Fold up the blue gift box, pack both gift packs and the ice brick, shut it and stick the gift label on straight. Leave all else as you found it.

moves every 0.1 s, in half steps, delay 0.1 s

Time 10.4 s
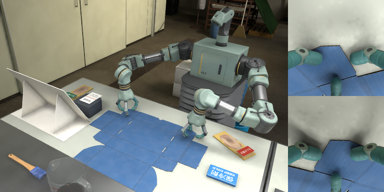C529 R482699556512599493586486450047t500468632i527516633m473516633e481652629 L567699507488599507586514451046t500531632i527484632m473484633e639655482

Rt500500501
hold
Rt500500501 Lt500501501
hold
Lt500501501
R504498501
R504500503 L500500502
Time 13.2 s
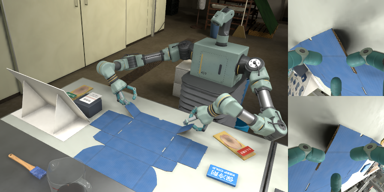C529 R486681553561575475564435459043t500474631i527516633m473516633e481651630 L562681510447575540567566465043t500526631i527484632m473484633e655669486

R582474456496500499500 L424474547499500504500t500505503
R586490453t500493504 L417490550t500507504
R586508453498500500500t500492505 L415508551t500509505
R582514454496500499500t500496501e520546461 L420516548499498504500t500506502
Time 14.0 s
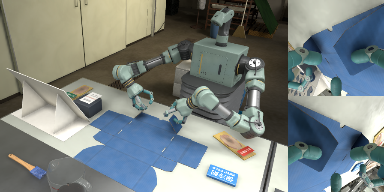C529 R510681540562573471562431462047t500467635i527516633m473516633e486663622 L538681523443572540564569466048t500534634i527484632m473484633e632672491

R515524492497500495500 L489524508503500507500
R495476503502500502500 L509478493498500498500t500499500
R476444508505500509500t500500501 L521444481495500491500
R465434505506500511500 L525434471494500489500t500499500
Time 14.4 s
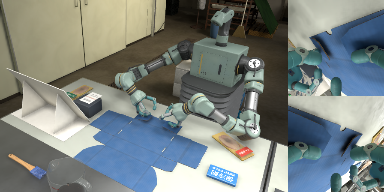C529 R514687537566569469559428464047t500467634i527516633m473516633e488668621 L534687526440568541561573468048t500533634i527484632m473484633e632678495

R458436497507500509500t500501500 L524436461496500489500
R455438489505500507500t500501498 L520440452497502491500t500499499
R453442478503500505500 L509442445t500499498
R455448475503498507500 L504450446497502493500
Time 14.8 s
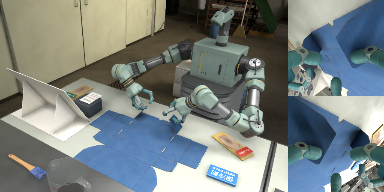C529 R507677537562573472563432461047t500468634i527516633m473516633e484658618 L537677520444573539565568466047t500532634i527484632m473484633e631668489

R469468491509498520500 L511468465489500482500
R481486515517500535500 L524486490477500468500
R491498533521500548500 L535498508470500459500
R494502541522502552500 L540502514466500456500
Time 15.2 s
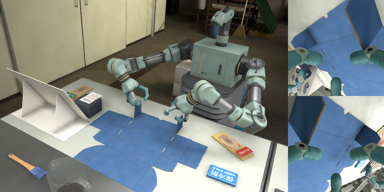C529 R501671535555580476569440459047t500468633i527516633m473516633e482649614 L539671513451580535571560462047t500532633i527484632m473484633e629657485

R495504542522500554500 L540504514466498456500
R494506540522500552500 L541504512467498454500
R496506540522500552500 L541504512465500454500
R494504536521500548500 L539504512468500457500
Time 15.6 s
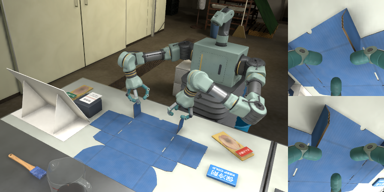C529 R498673542528595487583470453047t500468633i527516633m473516633e481640616 L546672515474595518583532453047t500532633i527484632m473484633e623643483

R498502526515500535500 L527502510478500470500
R500498514
hold
hold
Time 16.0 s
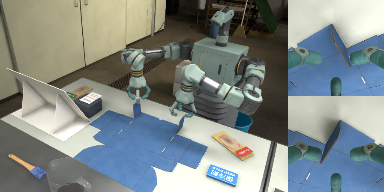C529 R497674547506600496587493451047t500468633i527516633m473516633e480634616 L551673516493600504587508451047t500532633i527484632m473484633e617632485

R504500501i499499500m501499500 L504500501m501500500
R502514502t500504500i496497500m504497500 L502514502t500496500i496502500m504502500
R497528504 L502528502
R495540505i495497500m505497500e503538505 L502540502i496502500m504503500
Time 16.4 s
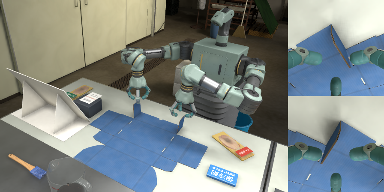C529 R497674547506600497587493451044t500469633i526515633m474515633e480634616 L551674516493600504587508450045t500531632i526485632m474485633e617632485

R493542505t500506500i495498500m505498500e503540507 L502542502t500494500i496502500m504503500
R497534504t500506500i495498500m505498500e504532503 L502536500i496502500m504503500
R502526502i495497500m505497500e502520502 L504526501i496503500m505502500
R504516501t500503500i496497500m505497500 L504516499t500497500i496503500m505502500
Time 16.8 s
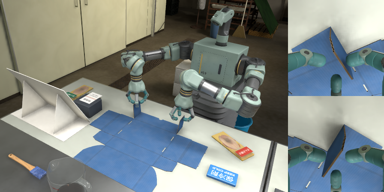C529 R495681548506600497587493451031t500476633i520512633m480512633e480640617 L551681516493600504587508450033t500524632i521487632m479488633e617637485

R506514499t500503500i496497500m505497500 L506514499t500497500i496503500m505502500
R506512499t500504500i495497500m505497500 L504514499t500497500i496502500m504503500
R507514497t500504500i495497500m505497500 L504514501t500496500i496502500m504503500
R506514499t500504500i495497500m505497500 L504514501t500496500i496502500m504503500
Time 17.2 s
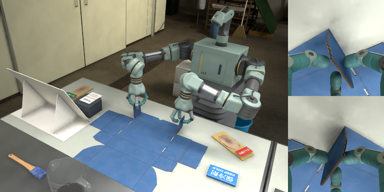C529 R496685548506600497587493451020t500480633i515508633m486508633e480642617 L551684516493600504586508450022t500520633i516491632m484491633e618639485

R506512499t500505500i495497500m505497500 L504512501t500496500i496502500m505503500
R504508501t500505500i495497500m505497500 L504508499t500496500i496502500m505502500
R504502501t500505499i495497499m505497499 Lt500496500i496502500m505502500
Rt500505499i495497499m505497499 Lt500495500i496503500m505503500
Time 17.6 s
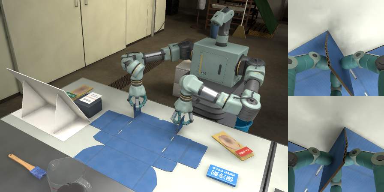C529 R496687548506600497587493451007t500486633i509505633m491505633e481644617 L552687516493600504586508450012t500516633i512493632m490494633e619641485

Rt500501499i498499498m502499498 Lt500495500i496503500m505503500
Rt500504497i494497495m506497495 Lt500500499i496503500
R506498503t500507495i490495491m510494491 L504498503t500499499i499500499m501501498
R518498513500504500500t500507495i490494491m510494491 L513498506500504500500t500496497i496502496m505504495
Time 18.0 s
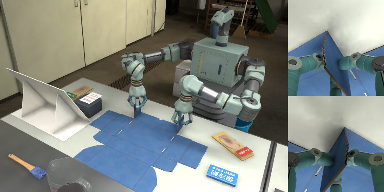C529 R496687548506600497587493451002t500488633i507504633m493504633e481644617 L552687516493600504586508450003t500512633i508495633m494496634e619641485

R533496523500508500500t500508495i489494491m511494491 L524498512500506500500t500492496i492504493m509505492
R543496533500510500500 L534498515500510500500t500491495i490506492m511507491
R549496536500510500500 L538496518500510500500
R549496538500510500500 L538498518500510500500t500492495
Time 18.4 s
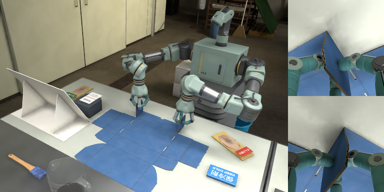C529 R500687551506600496585493448001t500489632i506504632m494504632e481645619 L554687517494600504585508448001t500511632i507496632m495496633e620642485

R549498536500510500500 L536498518500510500500
R549498536500510500500 L536498516500510500500
R549498536500510500500 L536498518500510500500
R549496538500510500500 L538498518500510500500
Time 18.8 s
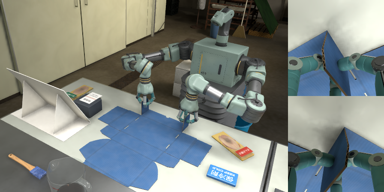C529 R508687557505600496582493443001t500489632i506504632m494504632e481647622 L560687520494600504582508443001t500511632i507496632m495496633e624642483

R549498538500510500500 L538498518500510500500
R549498536500510500500 L538498518500510500500
R551498536502510500500 L536498518500510500500
R551498534502510500500 L536498518500510500500
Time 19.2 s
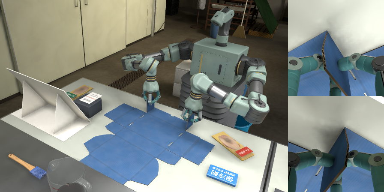C529 R516687563505600495578493438001t500489632i506504632m494504632e481649624 L566687523494600505578508438001t500511632i507496632m495496633e627643482

R547496534500510500500e500498500 L534496517500510500500
R535496524 L526496512
hold
R507498505 L506498503
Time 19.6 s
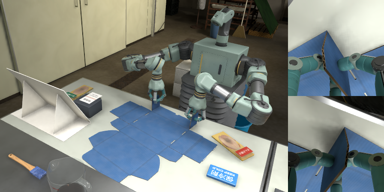C529 R524687568505600495575493434001t500489632i506504632m494504632e481650624 L571687526494600505575508434001t500511632i507496632m495496633e630643481

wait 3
Rt500506496i492495494m508495494 L502496500t500494496i493505494m508506493
Rt500502499i497498498m503498498 Lt500498499i497502498m503502498
Rt500499500i501500500m499500500 Lt500501500i501500500m499500500
R502494500t500498500i502501500m498501500 L502492500t500502500i502499500m498499500
R504472501t500497500i503502500m497502500 L502472502t500503500i503498500m497498500
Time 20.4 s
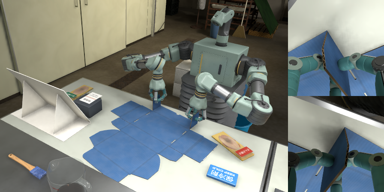C529 R524687569505600495575493434002t500488632i507504632m494504632e481650624 L572687526494600505574508434003t500511633i507495632m494495633e630643481

R504450499t500496500i504502500m496502500 L502450502t500504500i504498500m496498500
R506432499t500488501i512506500m488507500 L499434504t500512500i510494500m487493499
R499430494t500482501i518510500m482510500 L496432497t500518501i517491501m481490500
R468454469500500498500t500486501 L478456460t500514501
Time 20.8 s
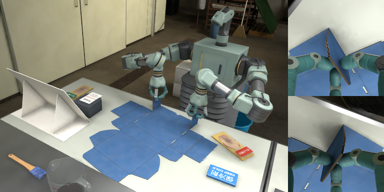C529 R525681569505600495575493434014t500482633i512507632m488507632e480646622 L572681526494600505574508434015t500518633i512492632m489492633e629639481

R430482441 L458484419502500502500
R402506418499500496500m496502500 L443506386
R389514410496500497500i501501501 L439514373504500503500i502499500
R387516409496500497500t500501499 L438518369t500500499
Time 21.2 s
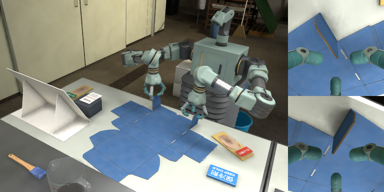C529 R516676561506600495575492434046t500468634i527515632m474515632e480641621 L566676516494600506574509434046t500532634i526485633m473484633e630634480

R386518413496500499500 L439520371501500504500
R385524417496500499500 L439526373501500506500
R382532425496500499500 L441532373
R379540432494500499500 L443540376501500504500
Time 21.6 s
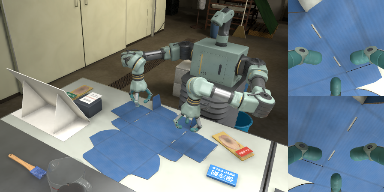C529 R496680546509599494574489434046t500468633i527516633m473516632e480639616 L555680494492599508574511434047t500532633i527484633m473484633e628633481

R380550441494500499500 L444550380501500504500
R396570453496500499500 L451570397
R418586465 L464584421499500504500
R452570480 L479570452
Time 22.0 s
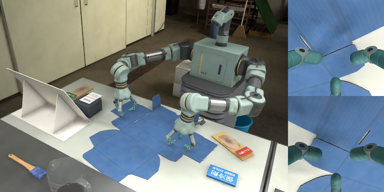C529 R476688535511599491574486434046t500469633i527516633m473516632e482640609 L545688473490599510574514434048t500532633i527484633m473484633e619634484

R479538491
R496510497498500502500
hold
hold
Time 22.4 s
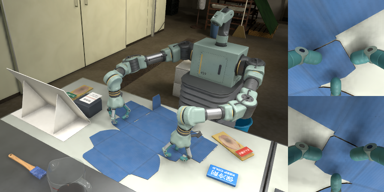C529 R470697532510599491574486434046t500469633i527516633m473516632e484644605 L542697467489599510574514434048t500532633i527484633m473484633e615639487

hold
R502506500 L502506500
R504512501 L502512500
R504512501 L502512502
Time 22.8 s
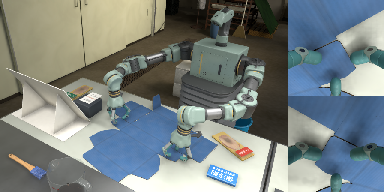C529 R469697532510599491574486434046t500469633i527516633m473516632e484644605 L542697467489599509574514434048t500532633i527484633m473484633e615639487

hold
hold
hold
R507500497 L499502504
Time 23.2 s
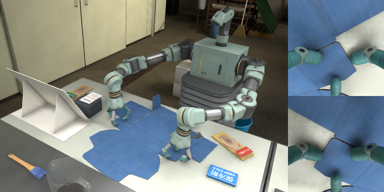C529 R470699532510599491574486434046t500469632i527516633m473516632e484645605 L542699467489599509574514434047t500532632i527484633m473484633e614640487

R509500495t500499501 L497500508
R511500492 L494500511
R513500492 L494500511
hold
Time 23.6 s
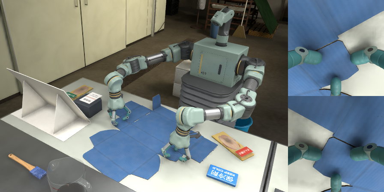C529 R470699531510599491574487434047t500468632i527516633m473516632e485645604 L541699468489599509574514434048t500532632i527484633m473484633e614640487

R509498495498500498500 L497500508504500503500
R509486497490500488500 L499488506510500512500t500497501
R506474499479500480500t500503500 L501474504519500523500
R504464501468500475500t500505499 L503464505523500534500t500495500e547530483
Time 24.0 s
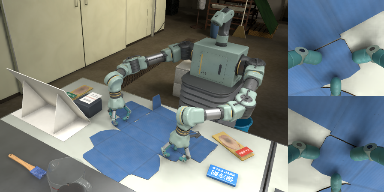C529 R471698531512599488573483434049t500465634i527516633m473516632e485645604 L540698468486598511574518435050t500535634i527484633m473484633e614640487

R504458503464500472500 L505460505522500540500e556534480
R506456503462500474500t500507498 L507458505522500542500t500493498e559536483
R506458503459500475500 L507460505519500544500t500493497e559536485
R508460501459500477500t500508498 L503462505518498543500t500492497e556546493
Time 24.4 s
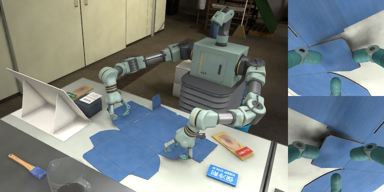C529 R471692531526592469569460440049t500465634i527516633m473516632e483648612 L541692468466591523567541438050t500535635i527484633m473484633e624644484

R508462501459502479500 L501464508516498543500t500493497e551548496
R512462498462502482500t500507498 L498464510514498539500
R517464493468502487500 L494464515511498534500t500495499
R523464485479502491500 L487464520t500497501
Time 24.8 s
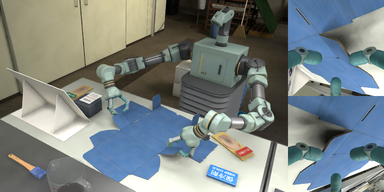C529 R471685531535579450563441450045t500470632i527516633m473516632e482653621 L540685468446579529557560443046t500530631i527484633m473484633e634651482

R530464478489500494500e506512485 L478464527506500511500
R544462464t500500502 L464462539
R558464452499498494500t500499502 L447464552506502501500t500502503
R570472442501498494500t500497504 L436472563506502499500t500504504
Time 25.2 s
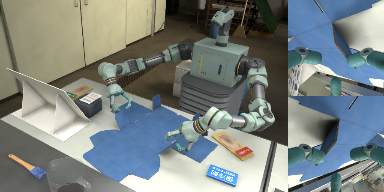C529 R476679527537575445561436454042t500475630i527516633m473516632e483655621 L536679472441574531552565445044t500526630i527484633m473484633e635652482

R577486437503498492500t500494505 L429488568507502497500
R577506435505498495500t500492505 L428508570507502497500t500507505
R573512436501498494500 L431516564506502499500t500505502
R568526444497498491500t500497501 L440526561510502504500
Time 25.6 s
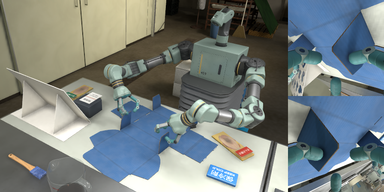C529 R487678516540575447560435453046t500469634i527516633m473516632e485656612 L524677483442574534553566446047t500531634i527484633m473484633e624651485

R562542451492498487500 L447542554511502510500t500502500
R549560461490498486500 L457560544512502512500
R537564471492498487500 L467564531512502512500
R516528488497500495500 L488528512505500505500
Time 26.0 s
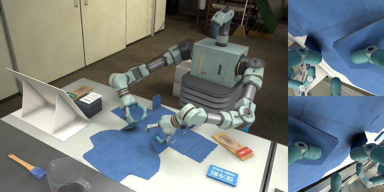C529 R497685508546570445556429457047t500467635i527516633m473516632e489662606 L515685491440570539549571450048t500533634i527484633m473484633e617656490

R499482506502500502500 L509480497498498500500
R488446522505502509500t500501500 L526446490493498495500t500500501
R485434534506502511500 L538434488491498493500
R491434543506502511500 L548434493491498493500t500499500
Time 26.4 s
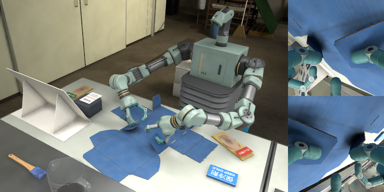C529 R497683509545571445556430456047t500467635i527516633m473516632e490663606 L516683491440570539550571449048t500533635i527484633m473484633e617657490

R496438550505500509500t500501499 L553438500491500493500t500499499
R507442556503500507500t500501498 L557444513t500499498
R515448557 L555448521496500497500
R516464541t500500499 L542464519
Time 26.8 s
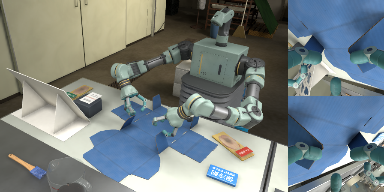C529 R496674517541574447560434454046t500469633i527516633m473516632e485657611 L524673491442574535553566447047t500532633i527484633m473484633e623651485

R510480524
L510494504500500500500
hold
hold
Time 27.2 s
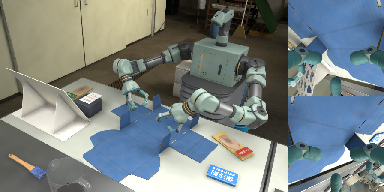C529 R497671521540574447560434454046t500469633i527516633m473516632e484656616 L528670493442574534553566446047t500532633i527484633m473484633e628650484

hold
hold
R523492534503498496500e501512518 L504496511486514502500t500502502i503498504m496498504e490498502
R544486570503498492500 L505496519473530504500t500506508i511494514m489494514e488488502
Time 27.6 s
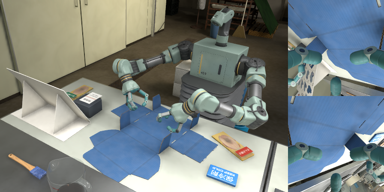C529 R497670521541574447560434454046t500469633i527516633m473516632e484656616 L528670493442574534553566446048t500532633i528484633m473484633e628650484

R559484598505496491500 L506494529463542506500t500520513i514492511m486492511
R564482607505496491500 L507494531461546506500t500526510i519489507m481489507
R566482608506494489500 L507494531461548504500t500528505i522487502m478487502
R566482606506494489500 L508498528461548504500t500521501i521488501m479488501
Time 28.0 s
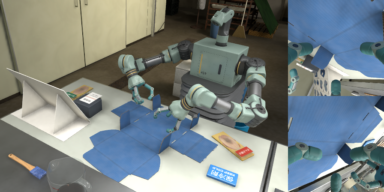C529 R506668537545574450557433453046t500469633i527516633m473516632e483659626 L529670497448579531536554423091t500555646i546474646m454473646e626648483

R566482606508494487500 L506498527463548502500t500514500
R566482606508494489500 L508498528463550502500
R568484606508494489500 L508498530465550503500
R571488602506494489500e511510571 L508500530465552501500
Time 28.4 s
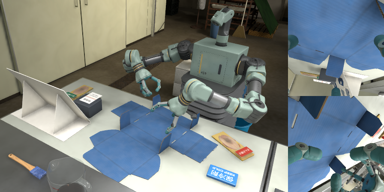C529 R517666555551572454554431452046t500469633i527516633m473516632e483660640 L530670502455585527510535407129t500573647i563464647m437464647e624642483

R581500592506494487500 L508506528467552501500
R589516579506494487500 L506510525467552501500
R590538557508494487500 L507514521470552499500
R585558538508494489500 L505516517470554499500
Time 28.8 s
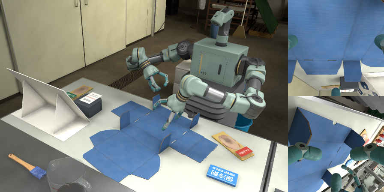C529 R531666570558570458550429451046t500469633i527516633m473516632e486662652 L531672506462590523481516403130t500573647i563464647m437463647e621637483

R569580513508494489500 L504520515472554498500
R549590496506494489500 L502522512472556498500
R530570491 L503524509474556496500
R515538494 L503524507474556496500
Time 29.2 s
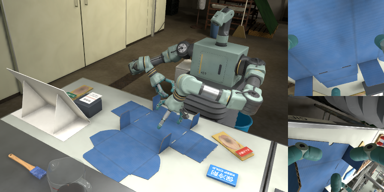C529 R542680572564567463547428450046t500469633i527516633m473516632e490670655 L531676508470594518451501413130t500573647i563464647m437463647e618633485

L503524505476556496500
L503524505477556494500
L502524502479556495500
L502524502479558493500
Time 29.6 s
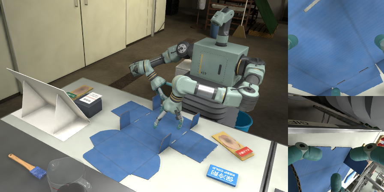C529 R543683572564567463547427450046t500469633i527516633m473516632e492673656 L532680509478597513425492434130t500573647i563464647m437463647e614630486

L500524500481558493500
L500524502481558493500
L502526502483558491500
L502524502483558491500
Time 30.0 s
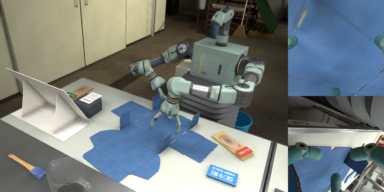C529 R543683572564567463547427450046t500469633i527516633m473516632e492673656 L531685509486599509407490464130t500573647i563464647m437463647e609627489

L502524500485560490500
L502524500488560488500
L502526502488560488500
L502526502490556488500
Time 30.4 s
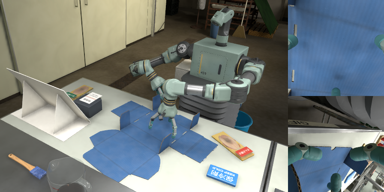C529 R543683572564567463547427450046t500469633i527516633m473516632e492673656 L532690509495600504400495499130t500573647i563464647m437463647e604625492

L502526502493540493500
L502524500
L504524501
L502524500
